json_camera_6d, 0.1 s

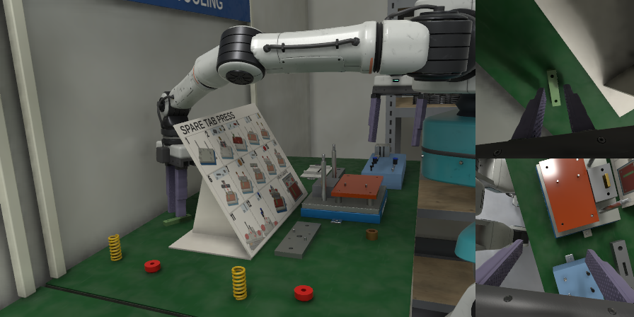R 410 -50 1097, -10 99 7, -67 -12 73, 109. L -151 126 1031, -1 99 17, 58 14 -80, 32. Base. Camera 370, -6 -97 -22
{"right": {"position": [0.410, -0.050, 1.097], "rotation": [-0.738, -0.023, -0.674, -0.668, -0.119, 0.735], "gripper": 0.109}, "left": {"position": [-0.151, 0.126, 1.031], "rotation": [0.813, -0.089, 0.576, 0.583, 0.141, -0.800], "gripper": 0.032}, "base": [0.000, 0.000, 0.000]}

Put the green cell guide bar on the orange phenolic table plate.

{"right": {"position": [0.410, -0.049, 1.097], "rotation": [-0.738, -0.023, -0.674, -0.668, -0.119, 0.735], "gripper": 0.109}, "left": {"position": [-0.150, 0.141, 1.035], "rotation": [0.815, -0.087, 0.573, 0.579, 0.143, -0.802], "gripper": 0.032}, "base": [0.000, 0.000, 0.001]}
